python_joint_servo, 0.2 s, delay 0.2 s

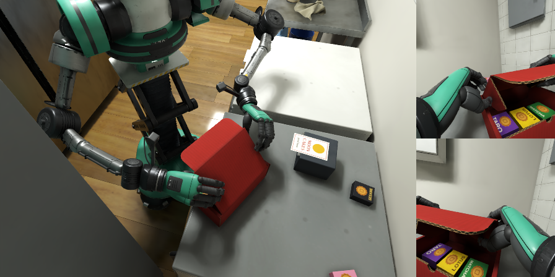R joints 35 40 -31 91 104 -26 -23, 609 -109 121, 27 75 -60, 79 19 59, 24, tips 15 26 124, 21 65 125, 4 66 125, -13 66 122, -27 64 109. L joints 60 53 -80 116 -23 -42 125, 565 62 118, 57 -55 -61, -80 -17 -58, 24, tips 14 -30 123, 21 -70 125, 4 -69 125, -12 -64 122, -28 -66 109. Torso joints 268. Base. Camera 846 -299 720, -50 35 -79, 57 82 0
right.servo_j([0.608, 0.702, -0.547, 1.582, 1.814, -0.461, -0.402])
right.gripper.move(0.024)
right.move_thumb(0.015, 0.026, 0.124)
right.move_index(0.021, 0.065, 0.125)
right.move_middle(0.004, 0.066, 0.125)
right.move_ring(-0.013, 0.066, 0.122)
right.move_little(-0.027, 0.064, 0.109)
left.servo_j([1.044, 0.929, -1.391, 2.022, -0.409, -0.737, 2.182])
left.gripper.move(0.024)
left.move_thumb(0.014, -0.030, 0.123)
left.move_index(0.021, -0.070, 0.125)
left.move_middle(0.004, -0.069, 0.125)
left.move_ring(-0.012, -0.064, 0.122)
left.move_little(-0.028, -0.066, 0.109)
torso.move(0.268)
base.move(0.000, 0.000, 0.000)

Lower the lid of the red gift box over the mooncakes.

right.servo_j([0.609, 0.701, -0.548, 1.580, 1.814, -0.461, -0.401])
right.gripper.move(0.022)
right.move_thumb(0.015, 0.028, 0.124)
right.move_ring(-0.013, 0.064, 0.122)
right.move_little(-0.028, 0.064, 0.109)
left.servo_j([1.326, 1.040, -1.530, 2.075, 0.118, -0.600, 1.775])
left.gripper.move(0.027)
left.move_thumb(0.015, -0.026, 0.124)
left.move_index(0.021, -0.069, 0.125)
left.move_middle(0.004, -0.067, 0.125)
left.move_ring(-0.013, -0.064, 0.122)
